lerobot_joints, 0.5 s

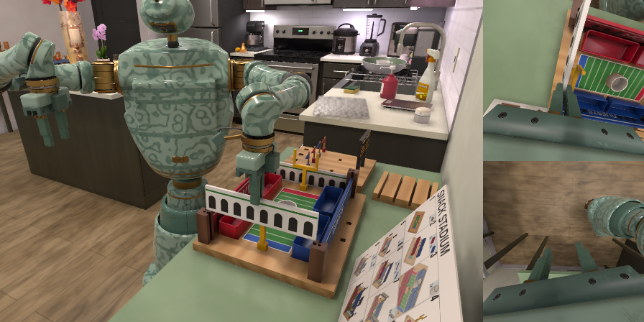R joints 109 59 -79 115 -126 132 115, 432 -272 271, 0 0 -100, -96 26 0, 46. L joints 102 27 -87 60 128 -116 131, 629 226 188, 0 0 -100, -86 51 0, 5. Torso joints 283. Base. Camera 1262 155 566, -91 6 -41, 6 100 0
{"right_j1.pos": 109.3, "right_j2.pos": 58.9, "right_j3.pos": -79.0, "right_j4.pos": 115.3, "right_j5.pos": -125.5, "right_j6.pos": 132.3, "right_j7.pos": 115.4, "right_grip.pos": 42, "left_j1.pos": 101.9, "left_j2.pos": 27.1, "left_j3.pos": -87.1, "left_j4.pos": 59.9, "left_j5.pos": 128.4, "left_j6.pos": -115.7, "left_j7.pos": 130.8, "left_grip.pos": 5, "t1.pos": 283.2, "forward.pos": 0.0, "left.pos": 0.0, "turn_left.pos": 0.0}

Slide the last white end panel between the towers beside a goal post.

{"right_j1.pos": 109.3, "right_j2.pos": 58.9, "right_j3.pos": -79.0, "right_j4.pos": 115.3, "right_j5.pos": -125.5, "right_j6.pos": 132.3, "right_j7.pos": 115.4, "right_grip.pos": 42, "left_j1.pos": 100.9, "left_j2.pos": 27.1, "left_j3.pos": -87.0, "left_j4.pos": 59.8, "left_j5.pos": 127.2, "left_j6.pos": -114.6, "left_j7.pos": 130.2, "left_grip.pos": 0, "t1.pos": 283.2, "forward.pos": -0.1, "left.pos": 0.1, "turn_left.pos": 0.0}
